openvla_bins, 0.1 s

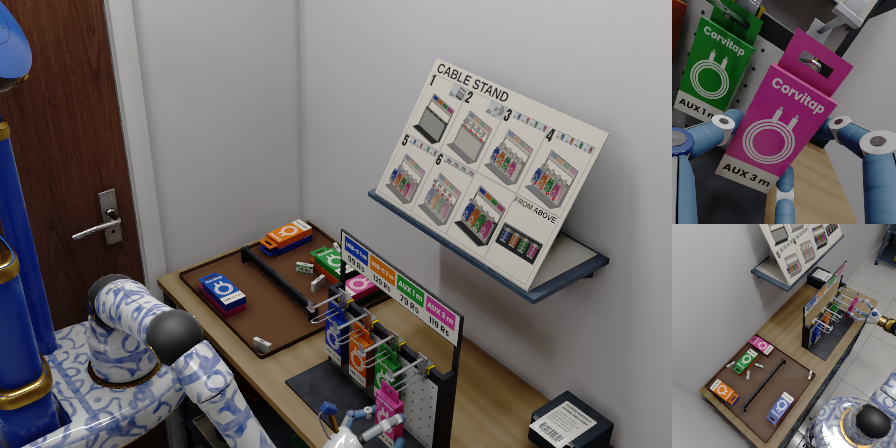R 106 382 1573, 80 -33 50, 60 42 -68, 64, tips 0 -49 147, 30 19 145, -30 19 146. Base. Camera 1290, 0 -84 -54

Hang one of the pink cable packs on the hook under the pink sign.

134 126 132 128 128 128 87 128 128 128 128 128 128 128 128 128 128 128 128
